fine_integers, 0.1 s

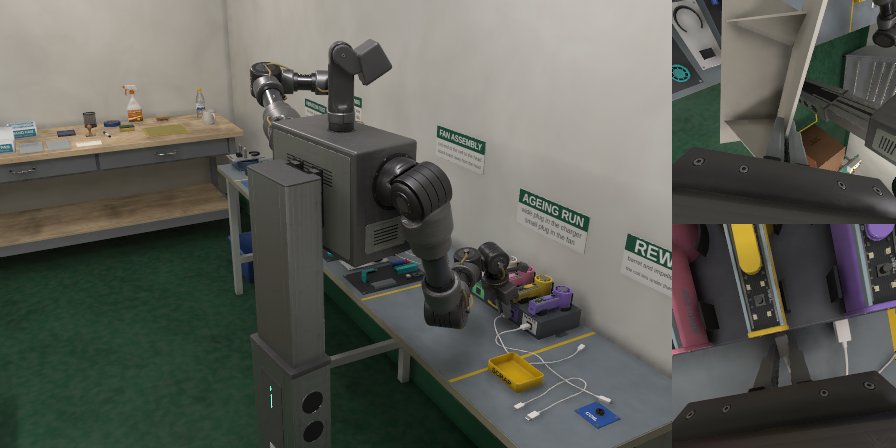R 553 -134 838, 33 -5 -94, -15 -99 0, 15. L 331 416 1198, -31 -39 -87, -54 -67 50, 3. Base. Camera -773 -1149 1782, 53 76 -38, 82 -57 -1
55339,-13435,83839,30652,-2381,5239,1474,33074,41622,119840,24861,-8783,-2297,268,0,0,0

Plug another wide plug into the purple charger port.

56452,-13638,83829,30571,-2501,5352,0,33278,41579,119866,24813,-8761,-2336,37,16,0,-1
